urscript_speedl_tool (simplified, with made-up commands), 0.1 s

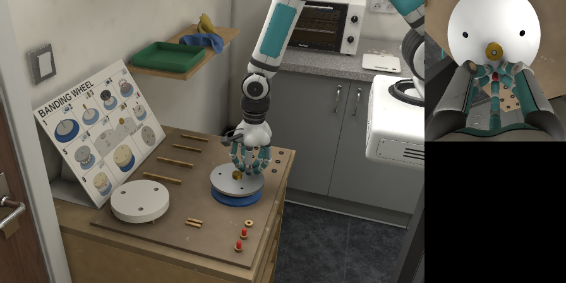R 118 639 950, 0 100 0, 25 0 97, 23, tips 0 -20 146, 19 -6 147, 12 16 146, -11 16 146, -19 -6 147. Base. Camera 1562, 1 51 86, 100 -2 0

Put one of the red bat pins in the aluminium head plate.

speedl(in_tool([-0.003, -0.009, -0.069, 0.00, 0.00, 0.00]), a=5)
rq_move(216)
set_thumb([0.000, 0.000, 0.000])
set_index([0.000, 0.000, 0.000])
set_middle([0.000, 0.000, 0.000])
set_ring([0.000, 0.000, 0.000])
set_little([0.011, 0.003, 0.005])
set_base([0.000, 0.000, 0.00])
